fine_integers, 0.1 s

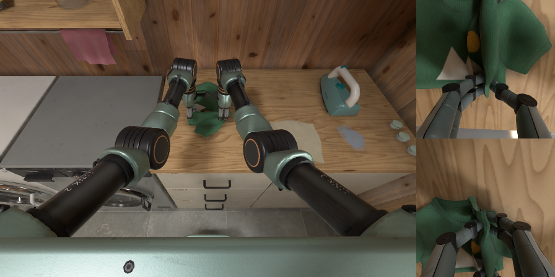R 646 -65 917, 3 1 -100, -100 4 -3, 2, tips 0 -11 145, 12 8 146, -12 8 146. L 653 73 916, 3 -1 -100, -100 4 -3, 3, tips 0 14 145, 12 -6 146, -12 -6 146. Base. Head 0 57. Camera 126 0 1529, 54 0 -84, 0 -100 0
64580,-6476,91652,-21559,22418,-185,233,0,-1113,14467,1152,816,14613,-1151,844,14612,65255,7296,91554,-21642,22566,-508,274,0,1361,14483,1152,-642,14641,-1151,-604,14601,0,0,0,-17,9944

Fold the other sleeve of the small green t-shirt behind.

65744,-6530,93151,-21255,22233,-306,0,0,2065,12434,1152,-1748,13226,-1152,-1643,13227,66314,7249,93160,-21555,22468,-1074,0,0,-1899,12465,1151,1960,13129,-1152,1926,13132,-6,-5,-4,-17,9917
